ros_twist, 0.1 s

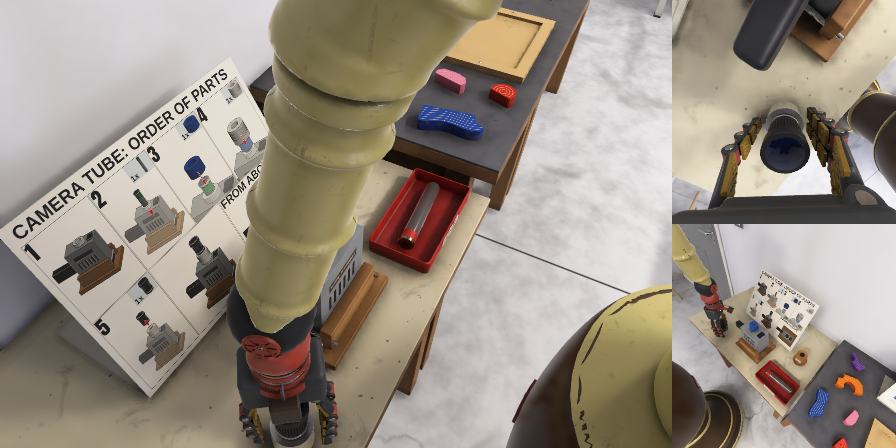R 426 211 37, -1 0 -100, -71 -70 1, 74. Camera 213 402 756, 39 -53 -75, -80 -60 0

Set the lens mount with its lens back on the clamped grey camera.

twist: {linear: {x: 0.000, y: 0.000, z: 0.000}, angular: {x: 0.00, y: 0.00, z: 0.00}}
gripper: {position: 0.047}
